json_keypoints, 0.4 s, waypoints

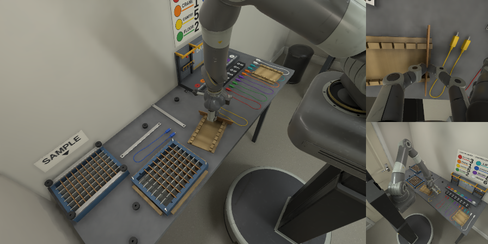R 466 5 843, 2 -15 -99, 16 -97 16, 0, tips 0 -12 175, 30 121 160, 0 9 177, -30 121 160. Base. Camera 165 565 1556, 43 -47 -77, -79 -61 -7
{"arm": {"points": [462.8, 23.5, 961.8, 463.9, 14.8, 841.7, 467.1, -4.7, 844.8], "thumb": [0.0, -11.8, 175.4], "index": [30.3, 121.5, 159.9], "middle": [0.0, 9.0, 177.5], "ring": [-30.3, 121.2, 160.1]}, "base": [0.0, 0.0, 0.000]}

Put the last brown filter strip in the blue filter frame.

{"arm": {"points": [463.0, 23.6, 989.4, 464.1, 15.0, 869.3, 467.4, -4.5, 872.4], "thumb": [0.0, 1.6, 169.1], "index": [30.3, 109.1, 169.4], "middle": [0.0, -11.3, 167.1], "ring": [-30.3, 109.1, 169.3]}}
